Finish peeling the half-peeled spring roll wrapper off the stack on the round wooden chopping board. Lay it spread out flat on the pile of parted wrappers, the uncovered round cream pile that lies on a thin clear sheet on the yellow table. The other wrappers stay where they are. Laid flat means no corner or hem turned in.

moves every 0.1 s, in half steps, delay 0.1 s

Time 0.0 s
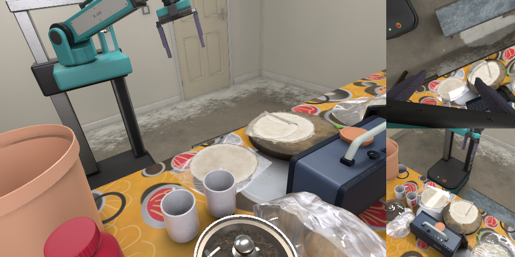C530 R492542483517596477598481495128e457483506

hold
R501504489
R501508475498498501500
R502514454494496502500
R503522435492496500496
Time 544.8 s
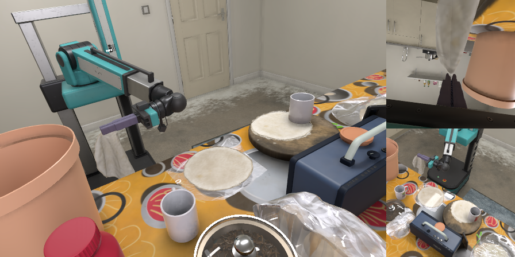C530 R419580407414502448552500414002e460573457

R494546502499502498500
R496546501
R496546501
R496548501502502499500
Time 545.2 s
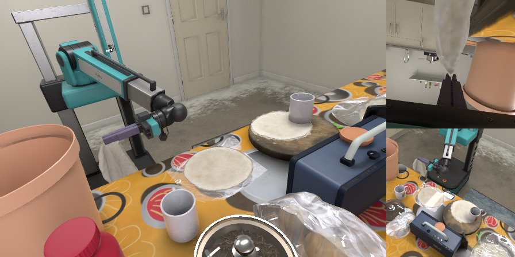C530 R418590407414502450550500414002e459581457

R498548499
R499550498
R498548501
R498530501
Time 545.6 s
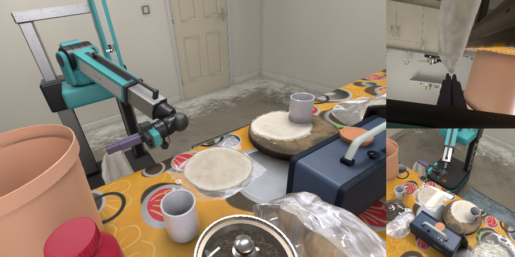C530 R417600407413502450550500413002e459589456

hold
R500500500
hold
hold
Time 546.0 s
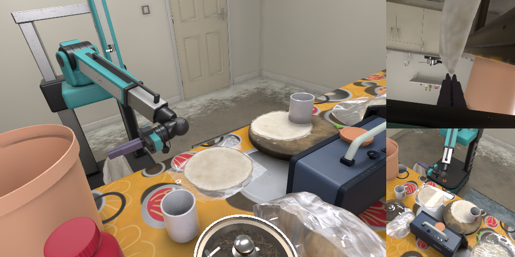C530 R417604407413502450550500413002e459593456

hold
hold
hold
hold
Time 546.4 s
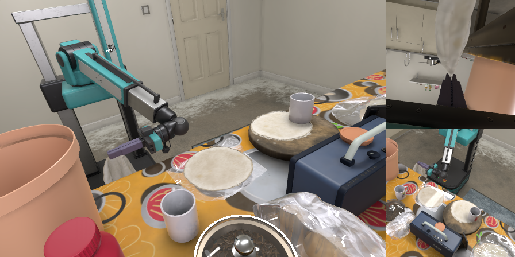C530 R417604407413502450550500413002e459593456

hold
hold
hold
hold
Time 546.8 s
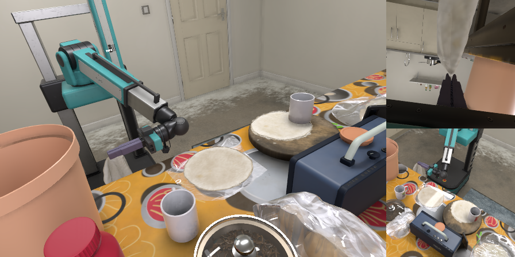C530 R417604407413502450550500413002e459593456

hold
hold
hold
hold
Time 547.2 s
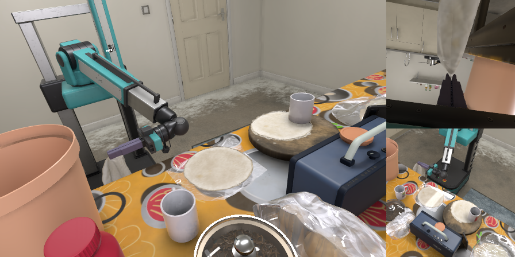C530 R417604407413502450550500413002e459593456

hold
hold
hold
hold
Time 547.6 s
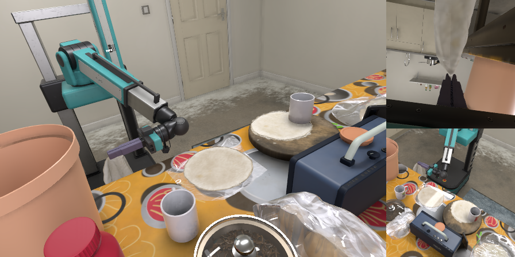C530 R417604407413502450550500413002e459593456

hold
hold
hold
hold
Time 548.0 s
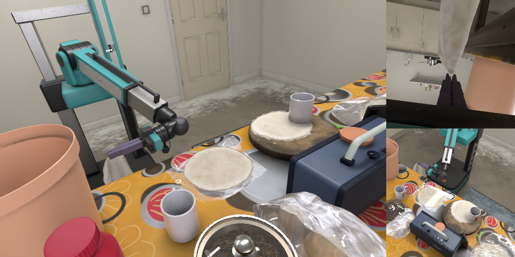C530 R417604407413502450550500413002e459593456

hold
hold
hold
hold
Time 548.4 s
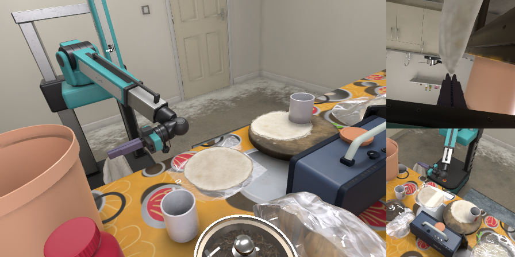C530 R417604407413502450550500413002e459593456

hold
hold
hold
hold
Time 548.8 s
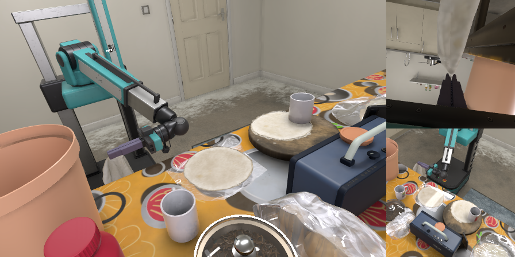C530 R417604407413502450550500413002e459593456

hold
hold
hold
hold
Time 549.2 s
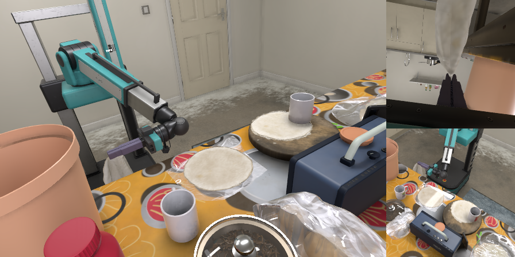C530 R417604407413502450550500413002e459593456

hold
hold
hold
hold
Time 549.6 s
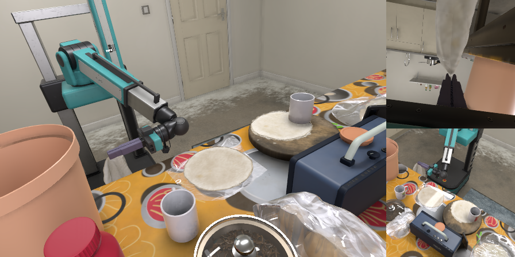C530 R417604407413502450550500413002e459593456

hold
hold
hold
hold
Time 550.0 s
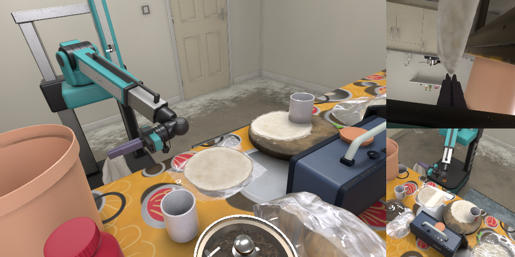C530 R417604407413502450550500413002e459593456

hold
hold
hold
hold
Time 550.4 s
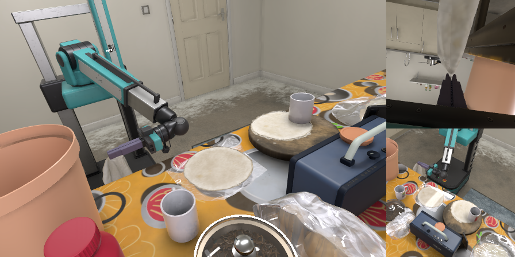C530 R417604407413502450550500413002e459593456

hold
hold
hold
hold
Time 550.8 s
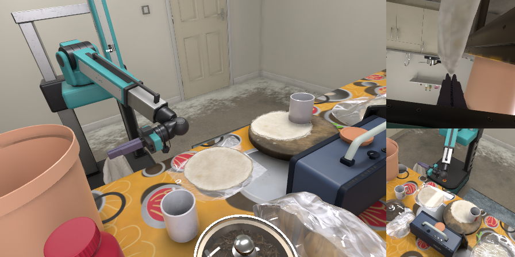C530 R417604407413502450550500413002e459593456

hold
hold
hold
hold
hold
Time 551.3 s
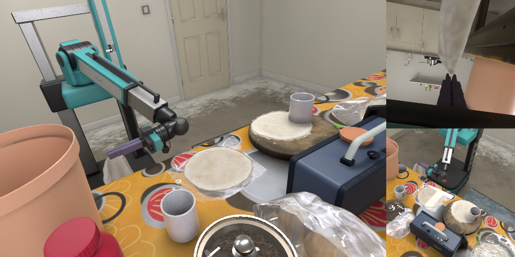C530 R417604407413502450550500413002e459593456

hold
hold
hold
hold
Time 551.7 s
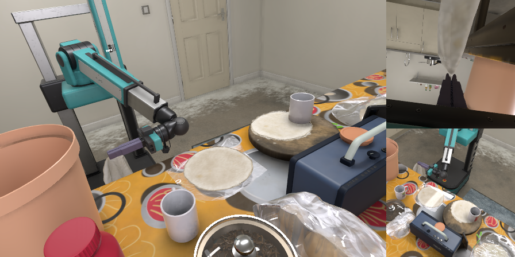C530 R417604407413502450550500413002e459593456

hold
hold
hold
hold
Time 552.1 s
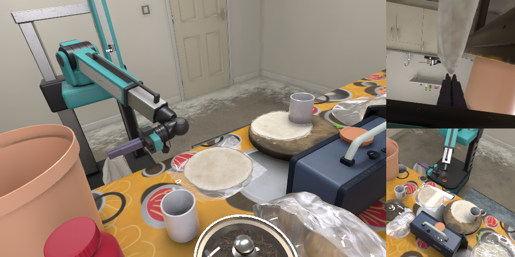C530 R417604407413502450550500413002e459593456

hold
hold
hold
hold
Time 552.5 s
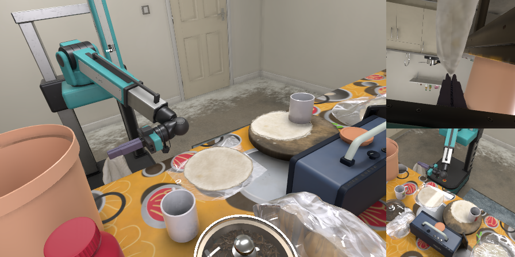C530 R417604407413502450550500413002e459593456

hold
hold
R502500491
R504500484
R505500482
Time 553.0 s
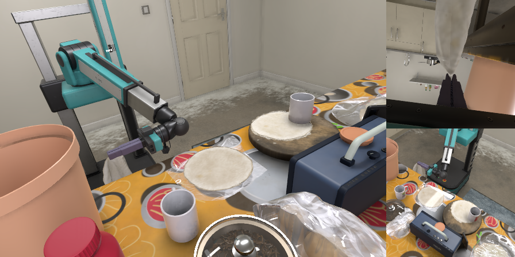C530 R417604406413502450550500413002e460593455

R506500484
R506500484501500498500
R508500485
R509500487
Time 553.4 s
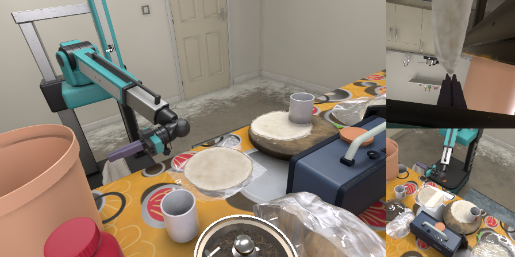C530 R418604402413503450550500413002e461592452

R509500487499500498500
R509500489501500498500
R512500490
R514500492501500498500
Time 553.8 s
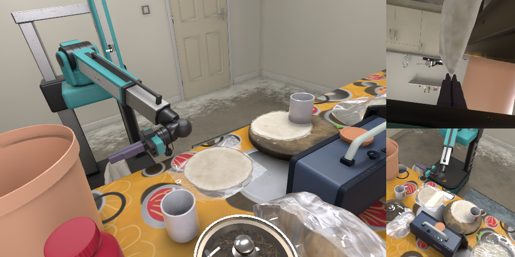C530 R420604400413505450550500413002e463592449

R516500491501500498500
R516500491501500498500
R516500491501500498500
R514500492501500498500
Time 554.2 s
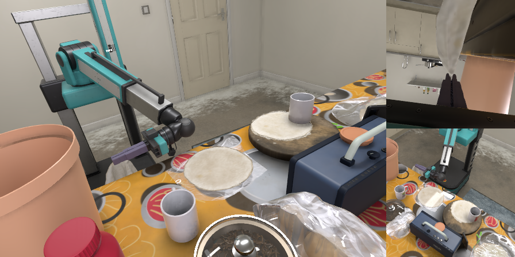C530 R423604398413506451550500413002e466591448

R514500492501500498500
R516500491501500498500
R517500493501500498500
R517500493501500498500
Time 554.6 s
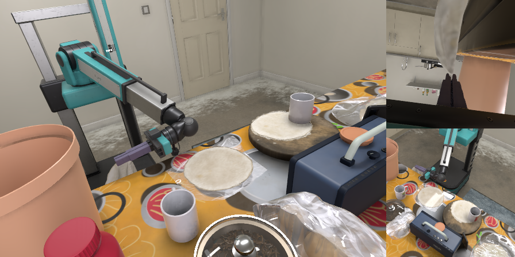C530 R426604397413508451550500413002e469590446

R517498493501500498500
R511498495501500498500
hold
hold
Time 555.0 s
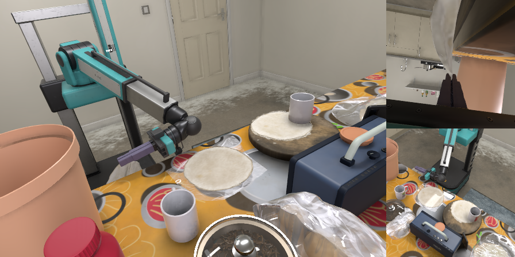C530 R430604395414511451550500413002e471588445

hold
hold
hold
hold
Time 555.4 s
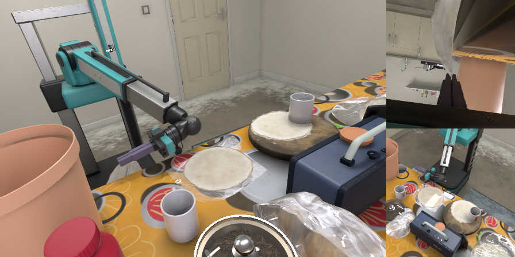C530 R429604395414511451550500413002e471588445

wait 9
R505502496504500499500
R511504495506502500500
R512504492508502500500
R512502492508502500500
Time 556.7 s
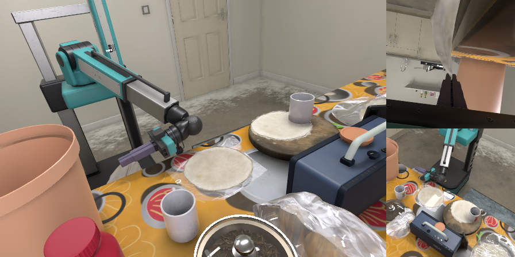C530 R430604395414512451549502413002e472588444

R510502493510500499500
R510504493510500499500
R512504490508500500500
R512504490508500500500
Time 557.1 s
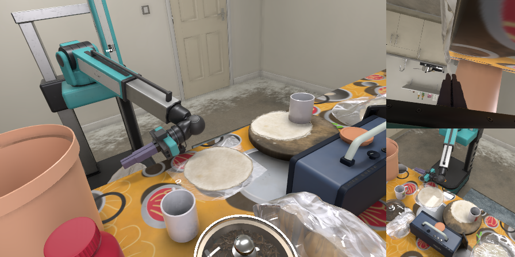C530 R433605393413515453549508413002e475587441

R512502492510500499500
R510502493508500500500
R507502496
R504502499502500499500
